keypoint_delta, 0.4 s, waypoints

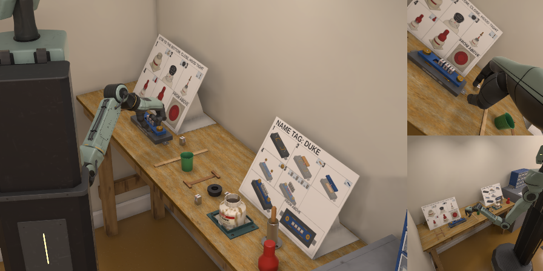R -197 1262 2174, 15 98 13, 76 -20 62, 14, tips 20 33 148, 20 79 150, 8 53 90, -13 48 79. Base. Camera 1366, 0 52 86, 100 0 0

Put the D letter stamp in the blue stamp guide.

R500500500497501497504499503t500500500i499500500m500500500r500500500 B500500578
